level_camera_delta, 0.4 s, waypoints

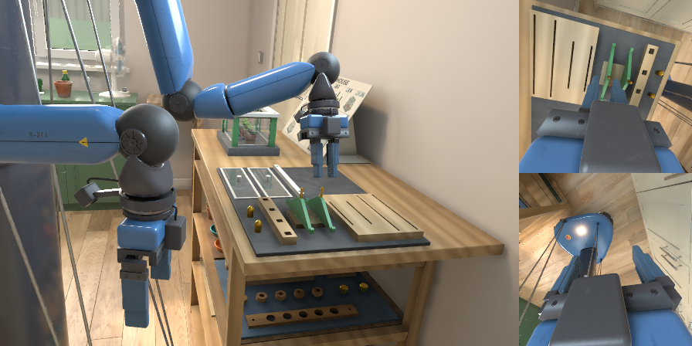R -125 348 466, 0 100 0, -5 0 -100, 94. L 165 273 821, 10 94 -32, -96 0 -29, 24. Base. Camera 393, 3 33 94, 100 -8 0

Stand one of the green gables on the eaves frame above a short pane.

R500500500 L496502492499504499500 B500500500
